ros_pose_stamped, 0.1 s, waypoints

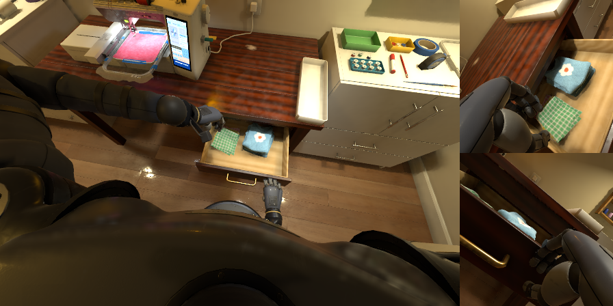R 312 -122 59, 60 6 -80, 79 8 60, 21, tips 15 28 124, 21 66 125, 4 63 125, -12 66 122, -28 68 109. L 413 129 299, 0 0 -100, -83 56 0, 28, tips 15 -25 124, 21 -68 125, 4 -68 125, -12 -69 122, -28 -70 109. Base. Camera 109 11 802, 41 8 -91, 19 -98 0
right_pose: {position: {x: 0.3117, y: -0.1216, z: 0.0587}, orientation: {x: 0.635, y: 0.704, z: 0.237, w: 0.214}}
right_gripper: {position: 0.0211}
right_thumb: {thumb_x: 0.0149, thumb_y: 0.0281, thumb_z: 0.1242}
right_index: {index_x: 0.0207, index_y: 0.0656, index_z: 0.1252}
right_middle: {middle_x: 0.0043, middle_y: 0.0627, middle_z: 0.1246}
right_ring: {ring_x: -0.0122, ring_y: 0.0660, ring_z: 0.1216}
right_little: {little_x: -0.0278, little_y: 0.0682, little_z: 0.1089}
left_pose: {position: {x: 0.4133, y: 0.1291, z: 0.2991}, orientation: {x: -0.469, y: 0.883, z: -0.001, w: 0.002}}
left_gripper: {position: 0.0284}
left_thumb: {thumb_x: 0.0148, thumb_y: -0.0248, thumb_z: 0.1240}
left_index: {index_x: 0.0212, index_y: -0.0682, index_z: 0.1251}
left_middle: {middle_x: 0.0041, middle_y: -0.0682, middle_z: 0.1253}
left_ring: {ring_x: -0.0124, ring_y: -0.0687, ring_z: 0.1217}
left_little: {little_x: -0.0279, little_y: -0.0705, little_z: 0.1092}
base: {forward: 0.0000, left: 0.0000, turn_left: 0.000}

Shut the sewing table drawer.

right_pose: {position: {x: 0.3394, y: -0.1225, z: 0.0586}, orientation: {x: 0.635, y: 0.704, z: 0.237, w: 0.213}}
right_gripper: {position: 0.0225}
right_thumb: {thumb_x: 0.0150, thumb_y: 0.0272, thumb_z: 0.1247}
right_index: {index_x: 0.0207, index_y: 0.0662, index_z: 0.1256}
right_middle: {middle_x: 0.0042, middle_y: 0.0682, middle_z: 0.1261}
right_ring: {ring_x: -0.0120, ring_y: 0.0660, ring_z: 0.1216}
right_little: {little_x: -0.0277, little_y: 0.0682, little_z: 0.1089}
left_pose: {position: {x: 0.4132, y: 0.1290, z: 0.2987}, orientation: {x: -0.469, y: 0.883, z: -0.001, w: 0.001}}
left_gripper: {position: 0.0289}
left_thumb: {thumb_x: 0.0149, thumb_y: -0.0238, thumb_z: 0.1241}
left_index: {index_x: 0.0213, index_y: -0.0687, index_z: 0.1251}
left_ring: {ring_x: -0.0124, ring_y: -0.0684, ring_z: 0.1220}
left_little: {little_x: -0.0276, little_y: -0.0698, little_z: 0.1092}
base: {forward: -0.0002, left: 0.0000, turn_left: 0.000}
